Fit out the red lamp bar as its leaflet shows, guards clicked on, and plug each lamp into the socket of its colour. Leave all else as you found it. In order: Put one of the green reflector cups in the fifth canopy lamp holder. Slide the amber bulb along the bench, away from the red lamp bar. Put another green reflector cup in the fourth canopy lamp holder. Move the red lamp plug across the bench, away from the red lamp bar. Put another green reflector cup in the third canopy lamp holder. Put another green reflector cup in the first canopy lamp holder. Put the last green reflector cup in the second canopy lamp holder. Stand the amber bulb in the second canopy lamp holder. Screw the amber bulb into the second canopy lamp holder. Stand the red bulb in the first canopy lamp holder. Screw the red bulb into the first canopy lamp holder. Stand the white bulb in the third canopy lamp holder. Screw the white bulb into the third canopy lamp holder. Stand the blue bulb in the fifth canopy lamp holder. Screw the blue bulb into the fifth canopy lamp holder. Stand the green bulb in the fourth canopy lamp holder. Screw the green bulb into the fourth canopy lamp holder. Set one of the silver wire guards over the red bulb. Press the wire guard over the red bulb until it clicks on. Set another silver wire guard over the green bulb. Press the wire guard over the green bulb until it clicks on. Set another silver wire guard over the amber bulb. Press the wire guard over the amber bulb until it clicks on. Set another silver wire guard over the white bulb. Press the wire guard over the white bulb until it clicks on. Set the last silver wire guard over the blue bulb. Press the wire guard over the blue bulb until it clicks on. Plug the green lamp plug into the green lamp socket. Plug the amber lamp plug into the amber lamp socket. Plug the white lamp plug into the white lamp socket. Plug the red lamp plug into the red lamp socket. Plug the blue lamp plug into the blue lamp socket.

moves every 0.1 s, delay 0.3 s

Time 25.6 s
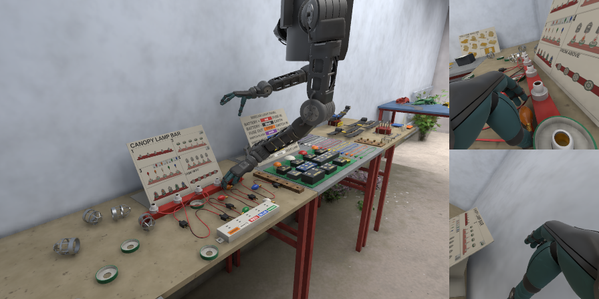C519 R508565616444582488420443483096t515488623i521606624m504606625r487607622e637510647 L501640534457590507561523575061t515490625i524413626m506415625r490460566e585547496

Lt500489500i500512500m500512500
hold
Lt500490500i499512500m500505500
Lt500501500i499501500m500501500
Lt500496499i499505499m500504499r500500499
Lt500498500i499500500m500503500r500500501
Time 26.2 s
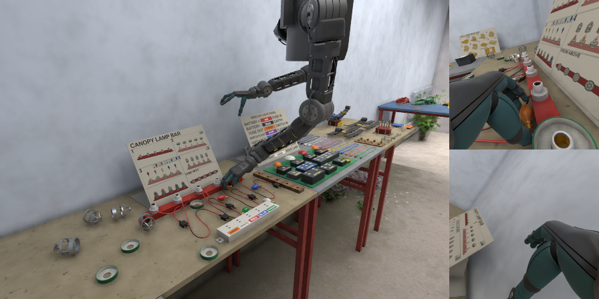C519 R508565616444582488420443483096t515488623i521606624m504606625r487607622e637510647 L501640533457590507561524576047t515483625i525418626m506424626r490460566e584547496

Lt500495499i499504500m500502499r500499500
Lt500491499i499508500m500503499r500499498
Lt501487497i499511499m500506498r500500497
Lr500500497
Lt501492498i499511499m500505499r500500497
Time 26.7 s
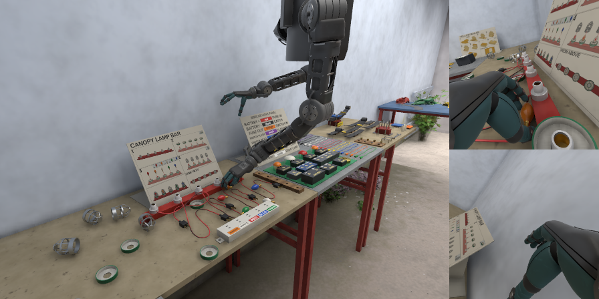C519 R508565616444582488420443483096t515488623i521606624m504606625r487607622e637510647 L501640534457590507561524576043t515479624i524416625m506426625r490460566e584547496

Lt500497500r500500497
Lt499501501i500507500m500502501r500500497
Lt499503502r500500497
Lt499504501i500502500m500500501
Lt499505501i500501500r500499499
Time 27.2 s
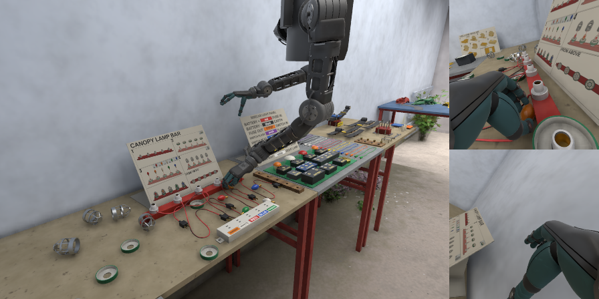C519 R508565616444582488420443483096t515488623i521606624m504606625r487607622e637510647 L501641533457590507561523576024t516467622i523425625m506432624r490459561e584547496

Lt499505501r500499501
Li500501500m500499500
Lt500507501i500498500m501495501r500500503
Lt500514501i500492500m501487501r500501505
Lt500519500i500488500m500482500r500501505
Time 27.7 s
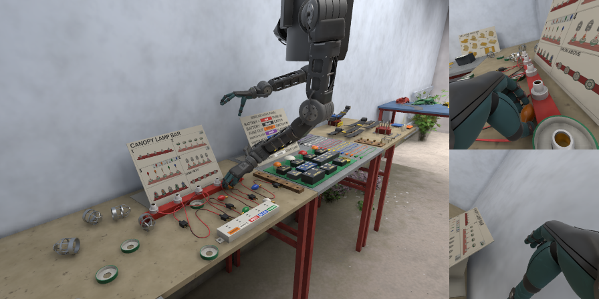C519 R508565616444582488420443483096t515488623i521606624m504606625r487607622e637510647 L501641533458590507561523576030t515473624i524425625m506432625r490458559e584547496

Lm500485500r500501505
Lt499512500i500492500
Lt499510500i500492500r500500501
Lt498510500
Lt498509499i501492499
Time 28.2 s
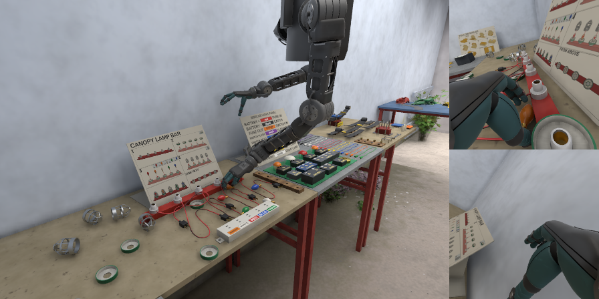C519 R508565616444582488420443483096t515488623i521606624m504606625r487607622e637510647 L501641534458590508562522575058t516489624i523417625m506414625r490460566e584547496

Lt498509499i501491499
Li501491499
Lt497508500
Li501491500
L501499498
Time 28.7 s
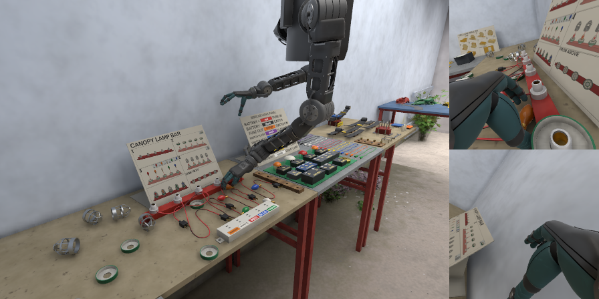C519 R508565616444582488420443483096t515488623i521606624m504606625r487607622e637510647 L501641534458590508562522575065t516493624i523415625m506412625r490460566e584547496

L502495498t497508499i501491499
L502489498t497506499
L502482498t499500500
L505476499t501495500i500501500
L507473499t502494501i499506501
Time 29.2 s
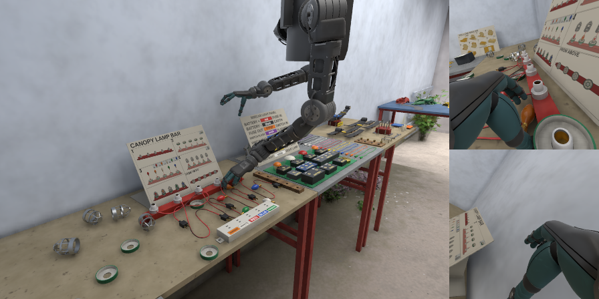C519 R508565616444582488420443483096t515488623i521606624m504606625r487607622e637510647 L502639534458591508562522575074t514500624i524410625m506412625r490460566e585547495

L506474499
L505478500t501497500i500504500
L504485500i500502500
L502490500
L500495500
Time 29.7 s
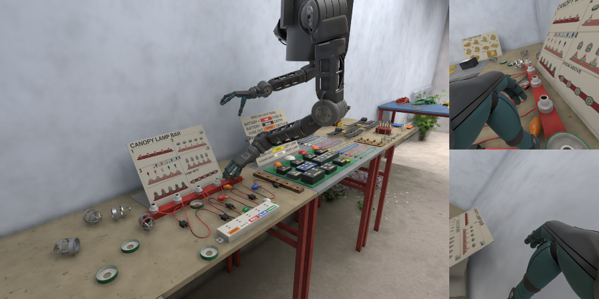C519 R508565616444582488420443483096t515488623i521606624m504606625r487607622e636510647 L504627533458590507562523576069t515495625i524411625m506412625r490460566e593546490

hold
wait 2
Rm500499500
Ri498500500m500485500r500492501
Ri496500500m500453485r500462496
Ri495500500m501444465r502437471
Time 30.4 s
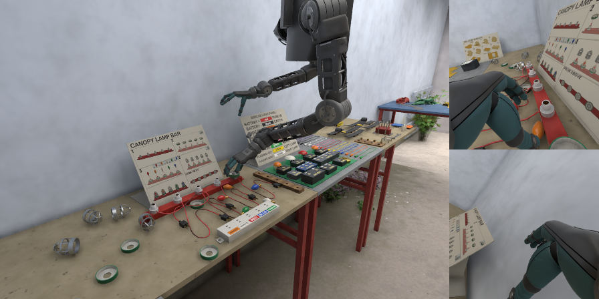C519 R508565616444582488420443483096t515488623i521606624m504606625r487607622e637510647 L505624533458590507561523575067t515494624i524412625m506412625r490460566e596546489

Ri496500500m502457453r502445450
Rm502481463r503471453
Rr501494471
Rr500500490
Rr500501495
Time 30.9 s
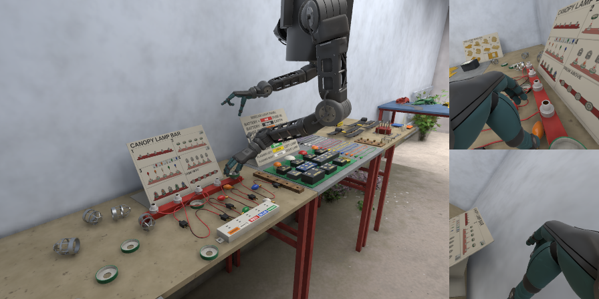C519 R508565616444582488420443483073t515488623i516605624m505546586r489541585e637510647 L505624533458590507561523575067t515494624i524412625m506412625r490460566e596546489

L500498499
L501493497499502500500
L501485494498504500500e505499485
L502476492496507500500
L501466489494510500500
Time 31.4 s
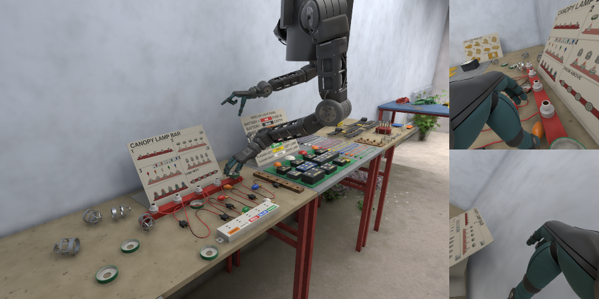C519 R508565616444582488420443483072t515488623i515605624m506543575r490540566e637510647 L505623533458590507562523575067t515494624i524412625m506412625r490460566e596546489

L502457485492513501500
L503452482491514501500
L503450480491515502500e510487455
L503452476491516503500
L504458470491517504500
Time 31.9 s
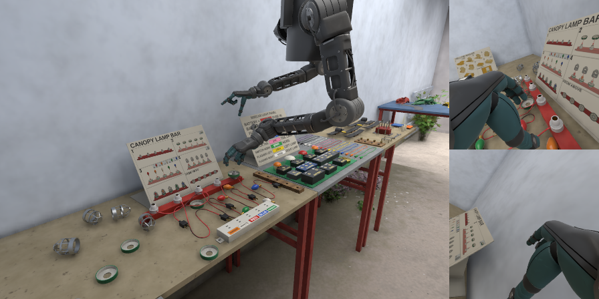C519 R508565616444582488420443483072t515488623i515605624m506543575r490540566e637510647 L506608527458591505573530562067t515494624i524412625m506412625r490460566e602544477

L506465463491517504500
L506473457491516505500
L506477452492516505500
L507479450492517506500e491445434
L507476451492517506500e485437437
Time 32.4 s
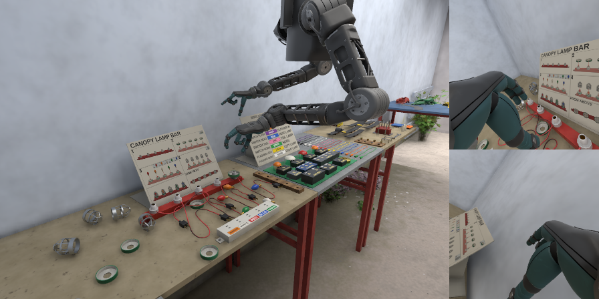C519 R508565616444582488420443483072t515488623i515605624m506543575r490540566e636510647 L508586513455589503584542534067t515494624i524412625m506412625r490460566e606534452

L507474454493516507500e479431444
L506473461494515506500e476432455
L505474469495513505500e473437466
L503478478496510504500e474449477
L502485485498506503500
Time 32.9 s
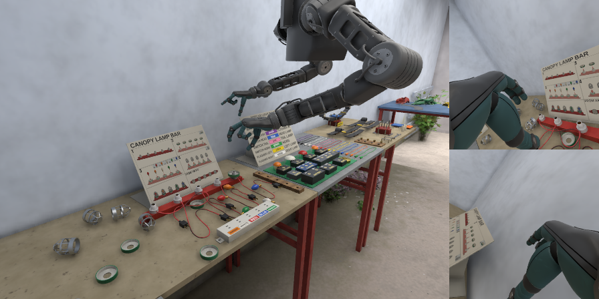C519 R508565616444582488420443483072t515488623i515605624m506543575r490540566e636510647 L512574489447585505585553503067t515494624i524412625m506412625r490460566e601506421

L501492491499503502500
hold
hold
hold
L500500500
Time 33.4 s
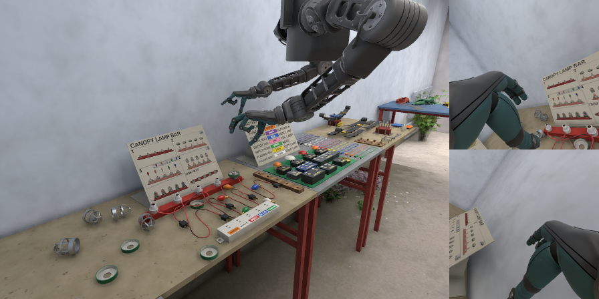C519 R508565616444582488420443483072t515488623i515605624m506543575r490540566e637510647 L513565481443582509581557489067t515494624i524412625m506412625r490460566e590483409

hold
hold
L500500499
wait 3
B500501501
B502503509
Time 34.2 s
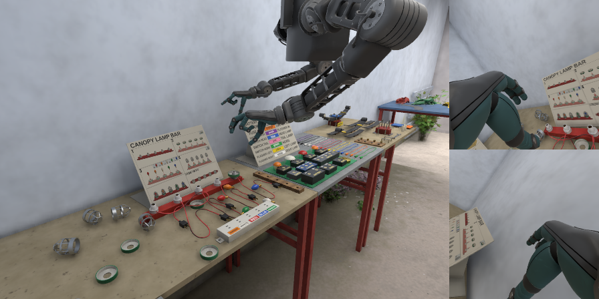C519 R508565616444582488420443483072t515488623i515605624m506543575r490540566e637510647 L513565480443582508581558489067t515494624i524412625m506412625r490460566e590482409

B507506523
B512509540
B517513555
B521516566
L500500500 B524517574
B526516576
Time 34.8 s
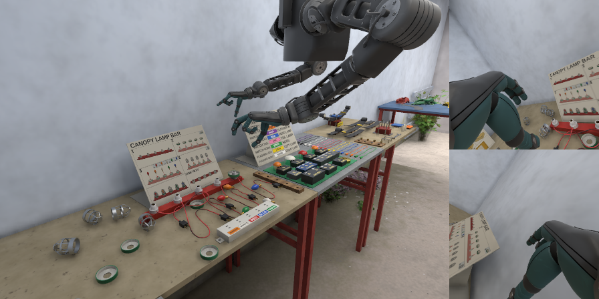C519 R500565607445582484421443477072t515488623i515605624m506543575r490540566e629510647 L515565472443582504582558495067t515494624i524412625m506412625r490460566e595482407

B526514574
B524512568
B520509558
B515506544
B510503527
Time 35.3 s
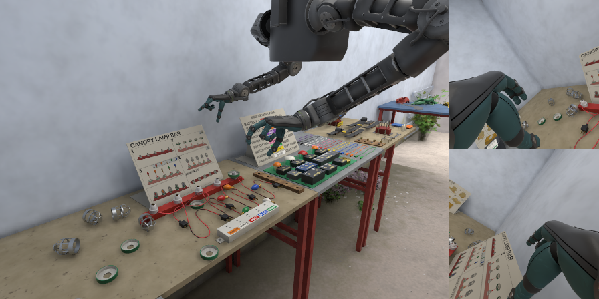C519 R477565573451582471430443458072t515488623i515605624m506543575r490540566e593510645 L526565447443582490580558516067t515494624i524412625m506412625r490460566e619482404

hold
hold
hold
hold
hold
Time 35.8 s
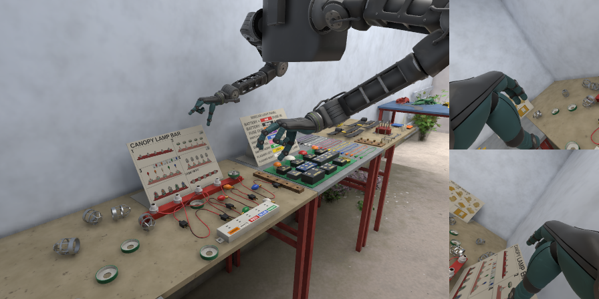C519 R469565558454582465435443450072t515488623i515605624m506543575r490540566e573510641 L532565437445582483578558525067t515494624i524412625m506412625r490460566e632483406

R502504499502498500500t500508502i500487502
R504510497503497500500t500512501i500483501
R507518494506494500500t500512501i500485501
R512525491509491500500t500511500i500489500
R517531487513488500500t500511500i500487500
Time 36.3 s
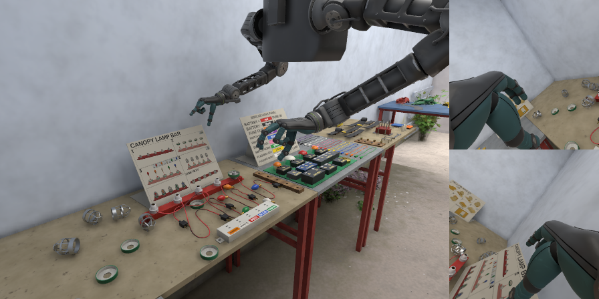C519 R470566558455583466435444449065t515491624i515598625m506543575r490540566e573510641 L532565438445582483578558525067t515494624i524412625m506412625r490460566e632483406

R523534483515486501500t500512500i500488500
R530533477517484502500t500511500i500488500
R534529475517484503500t500510500i500488500
R535527474517485504500t500510500i500490500
R534527475517486504500t500509500i500494500
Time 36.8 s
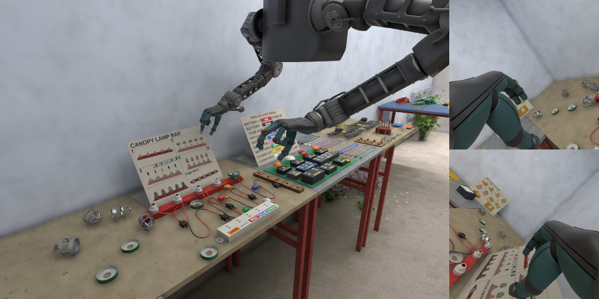C519 R479580552459588475448455428035t515510625i515577625m506543575r490540566e566512644 L532565438445582483578558525067t515494624i524412625m506412625r490460566e632483406

R530532478516486506500t500510500i500497500
R525539482515486507500t500504499i500493499m500500499
R520547486514486508500t502519495i503478493m500500497r500500498
R515551490514487509500t500505499i500495499m500500499r500499500
R513553492513488510500t501519495i502487495m500500498r500500498
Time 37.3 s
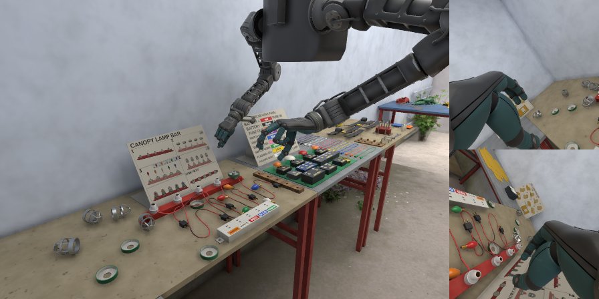C519 R495595541455589490472475407016t515524625i516566626m506543575r490540566e564518640 L532565438445582483578558525067t515494624i524412625m506412625r490460566e632483406

R512552493511490510500t499494502i498514503m500500502r500500501
R511545494509491509500
R509537496507493507500
R506526497505495505500
R504517498503497503500
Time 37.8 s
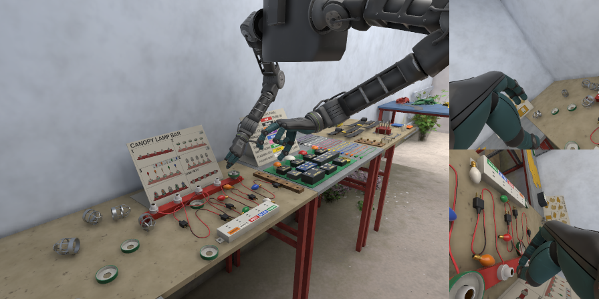C519 R502620536441581498495494400000t516536622i516556623m506543573r490540565e567528626 L532565438445582483578558525067t515494624i524412625m506412625r490460566e632483406

R502508499
Ri500500501
hold
hold
hold
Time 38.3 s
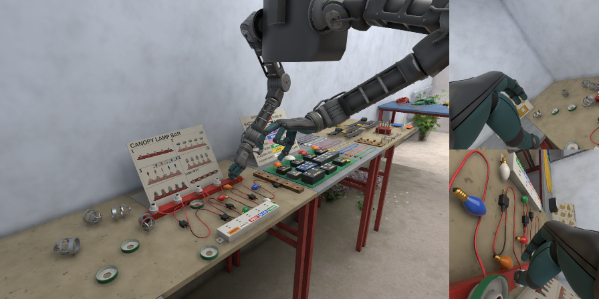C519 R504630534436577499502500400011t515528624i515565625m506543575r490540566e572532615 L532565438445582483578558525067t515494624i524412625m506412625r490460566e632483406

hold
hold
R500499501
hold
R501500501
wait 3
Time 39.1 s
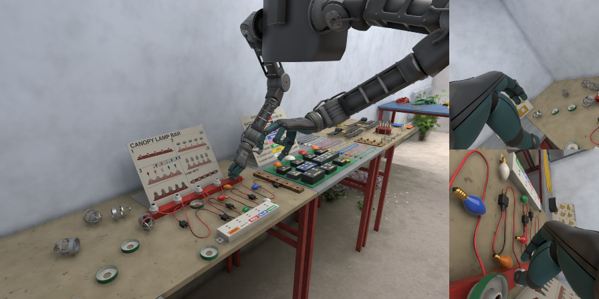C519 R504630534436577499502500400011t515528624i516565626m506543575r490540566e571532615 L532565438445582483578558525067t515494624i524412625m506412625r490460566e632483406

R502503499i500501500
R505507498500499501500
R507513497
R509517498
R507518498
R505516499500499500500
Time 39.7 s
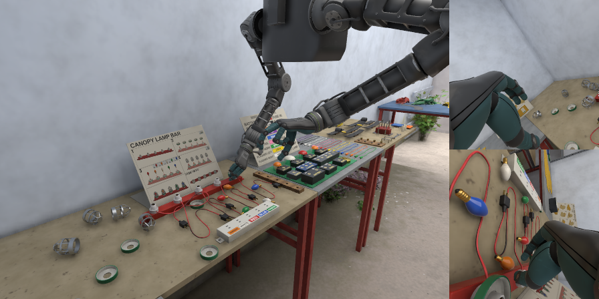C519 R505631534436577498502500400011t515528624i516566626m506543575r490540566e573532613 L532565438445582483578558525067t515494624i524412625m506412625r490460566e632483406

R501515500
R500513501
R500510500
R500507500
hold
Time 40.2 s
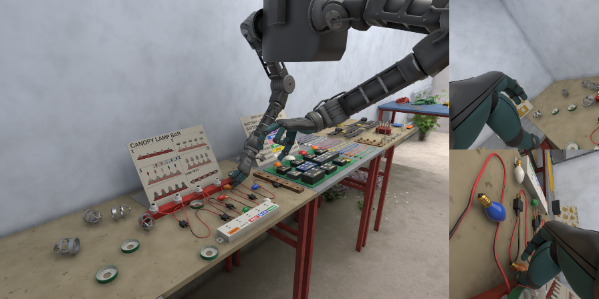C519 R508639533435576497504500400011t515528624i516566626m506543575r490540566e575534605 L532565438445582483578558525067t515494624i524412625m506412625r490460566e632483406

R500501500
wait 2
Rt500504501i500494500
hold
Rt500504500i500494500
Rt500506500i501493500
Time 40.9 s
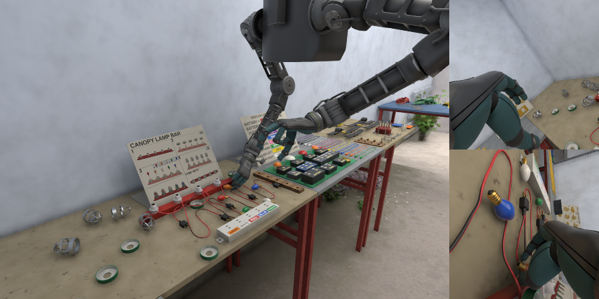C519 R508642533435576497504500400011t515528624i516566626m506543575r490540566e574535602 L532565438445582483578558525067t515494624i524412625m506412625r490460566e632483406

Rt500506500i501494500
Ri501493500
Rt500505498i501493498
Rt501511497i502487496m500500498r500500498
Rt501517495i502482494m500500497r500500497
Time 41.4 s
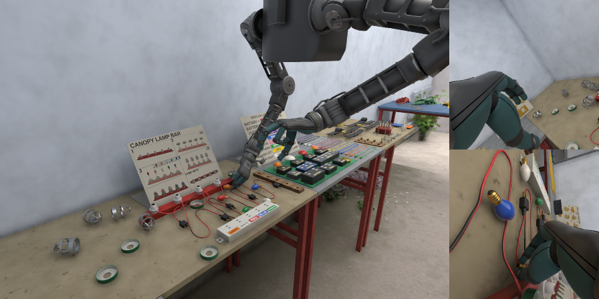C519 R508642533435576497504500400002t515534625i516558626m506543575r490540566e574535602 L532565438445582483578558525067t515494624i524412625m506412625r490460566e632483406

Rt501517495m500500497
Ri503482494m500500497r500500497
Rm500500497r500500497
Rm500500497
Rt502517494m500500497r500500497
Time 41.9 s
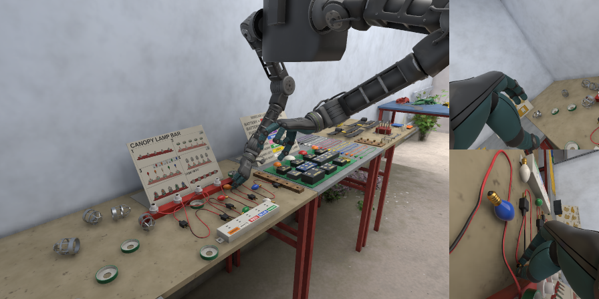C519 R508642533435576497504500400000t514536625i516556627m506543572r490540563e574535603 L532565438445582483578557525067t515494624i524412625m506412625r490460566e632483406

hold
Rm500500497r500501497
hold
Rm500500497r500501498
R500498500
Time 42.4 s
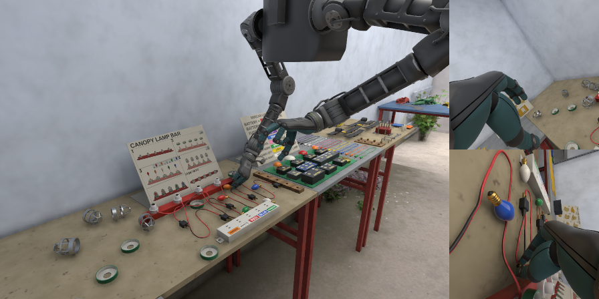C519 R508642533435576497504500400000t514536625i516556627m506544568r490540559e574535603 L532565438445582483578558525067t515494624i524412625m506412625r490460566e632483406

R501495498500499500500
R505494494500495500500m500501498r500501499
R510494490500490500500
R515496486500486500500
R517499484500483500500
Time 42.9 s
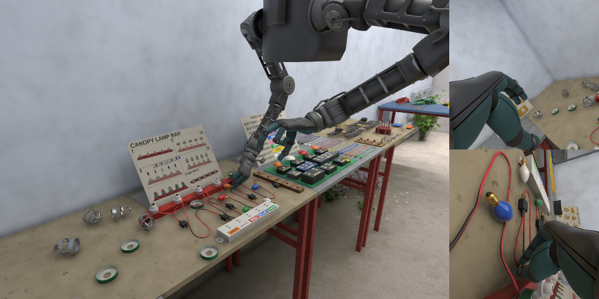C519 R508641533435576497505500400000t514537625i516556627m506544564r490542557e574534603 L532565438445582483578558525067t515494624i524412625m506412625r490460566e632483406

R516502484500484500500
R513504488500487500500
R509506492500492499500
R504506497500496499500
R501504499
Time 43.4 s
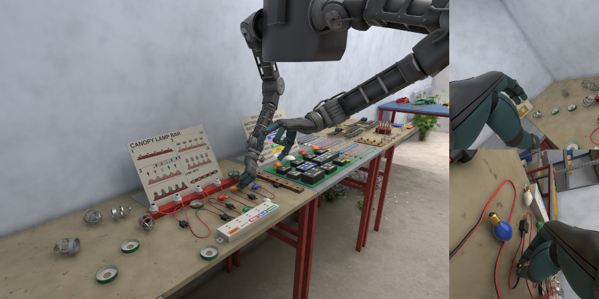C519 R516640525438576482529501404000t514537625i516556627m506545563r490543556e564536613 L532565438445582483578558525067t515494624i524412625m506412625r490460566e632483406

hold
hold
Rt502516495r500501500
Rt502509497i502489496m500500503r500500502
Rt501498499i500502499m500498507r500498506
Rt501490499i499513499m500500508r500498507
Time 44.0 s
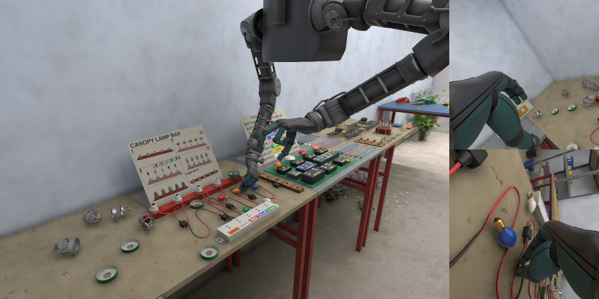C519 R518642524439576478534500406000t514536625i516556627m506545563r490543556e560537614 L532565438445582483578558525067t515494624i524412625m506412625r490460566e632483406

Rt501490500i499513499m500500505
Rt501490500i499513499m500500502r500499505
Rt500496500i499509499m500500502
Ri500506499m500500502
Rm500500502r500500501
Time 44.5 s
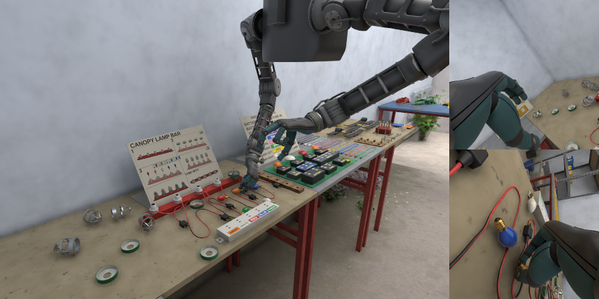C519 R518642524439577478534500406010t515529624i515563625m506544570r490541562e560537614 L532565438445582483578558525067t515494624i524412625m506412625r490460566e632483406

Rt500506499i500499500m500500502
Rt501511498i501492499m500500499r500501498
R500499500t501515497i501487498m500500497r500500497
R500497500
R502493501i501493499m500500497r500500497
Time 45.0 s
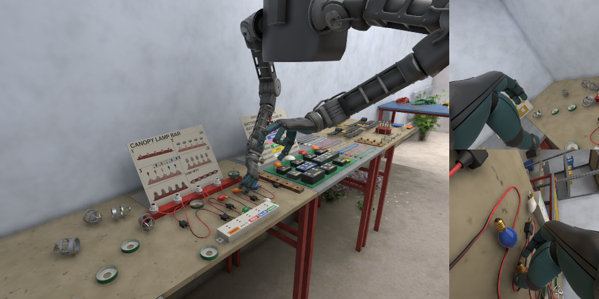C519 R518642524439577478534500406017t515526624i515572624m507544573r490540566e560538614 L532565438445582483578558525067t515494624i524412625m506412625r490460566e632483406

R504488502t499486503i499506503m500500502r500500503
R507481503t499483503i499508503
R509475503i498508502m500501503
R510471503t500495500i500503500m500500502
R511470503t500501500i500500499m500500502
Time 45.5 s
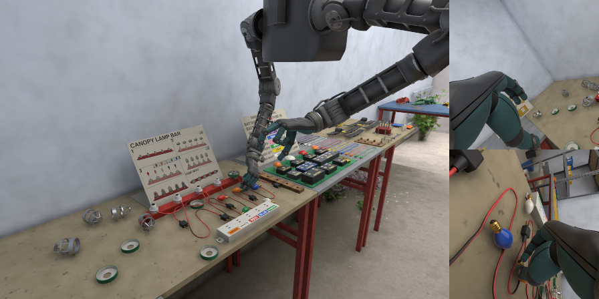C519 R519639524439576478534500406001t516537622i516562624m507544570r490540563e560536616 L532565438445582483578558525067t515494624i524412625m506412625r490460566e632483406

R510472502i500499500
R508477502
R505484501
R504490501
R502495500
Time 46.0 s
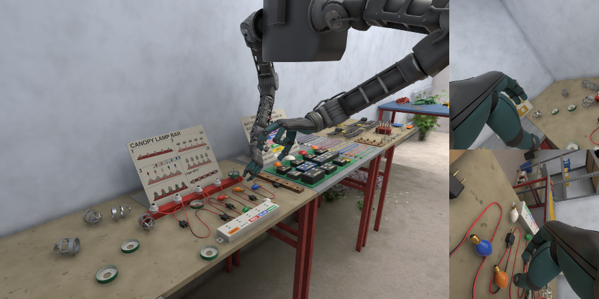C519 R524626526440577479534500406017t515524624i515569625m507544574r490540566e560531627 L532565438445582483578558525067t515494624i524412625m506412625r490460566e632483406

hold
hold
hold
R498495501499501499500 L497504499500499499500t500505500i500496500m500496500
R495489502499503498500 L494510498501498498500
R491479505498506495500 L488519496501497496500i500496500
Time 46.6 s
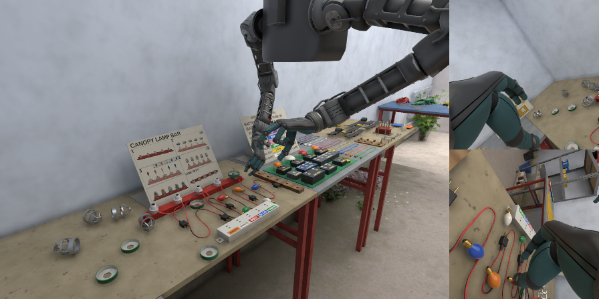C519 R525621526439577479534500406016t515525625i515569626m507544574r490540566e560528630 L532565438445582483578558525067t515494624i524412625m506412625r490460566e632483406

R488470506497509492500 L483526494502496494500
R483459508495512489500 L474532491503495492500m500499500
R480452510493515488500 L467534488503493491500
R476449512491517488500 L459531484504492490500
R474451515489518488500 L455527483505492489500e470544511
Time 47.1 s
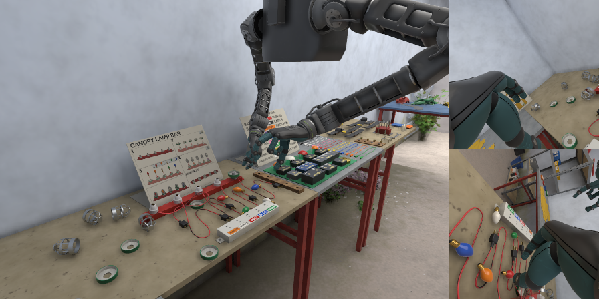C519 R522611529444581482524495403016t515525625i515569626m507544574r490540566e557526635 L527574436451586483580552530076t515498624i524408625m506408625r490460566e634492411

R468457517488519488500 L452523482505492489500e461538506
R463464520486519489500 L453524482505492489500e456533505
R457472524485520491500 L459529484505492489500
R454478528485520492500 L465536486506492490500
R452480529484521493500 L473546490506492490500
